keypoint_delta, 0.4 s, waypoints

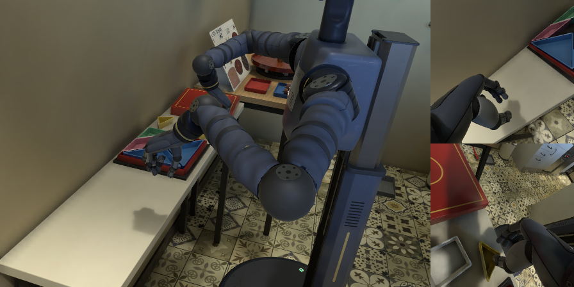R 51 613 1377, -19 98 -7, 93 20 31, 23, tips 15 28 124, 24 65 125, 6 66 125, -10 40 66, -22 39 60. L -82 551 890, 0 100 0, 95 0 -32, 23, tips 15 -28 125, 24 -66 125, 6 -66 125, -9 -40 66, -21 -39 60. Base. Camera 679, 4 46 89, 100 -9 0

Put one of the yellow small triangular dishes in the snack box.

R501523500507502503489498497t500505500i500495500m501495500r500500500l500500500 L500500500500500500500500500t500500500r500500500l500500500
